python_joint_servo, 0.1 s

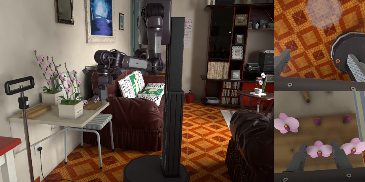R joints 1 24 -24 67 -2 -35 47, 494 -313 40, 48 -14 -87, -27 -96 0, 46. L joints -5 -3 37 110 3 -104 -40, 342 439 253, 0 0 -100, 0 -100 0, 110. Torso joints 914. Base. Camera 246 1493 542, -6 -97 -23, -100 6 0
right.servo_j([0.024, 0.423, -0.422, 1.161, -0.031, -0.617, 0.827])
right.gripper.move(0.046)
left.servo_j([-0.086, -0.050, 0.650, 1.917, 0.051, -1.818, -0.701])
left.gripper.move(0.110)
torso.move(0.914)
base.move(0.000, 0.000, 0.000)

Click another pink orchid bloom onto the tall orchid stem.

right.servo_j([0.021, 0.425, -0.421, 1.169, -0.033, -0.622, 0.828])
right.gripper.move(0.040)
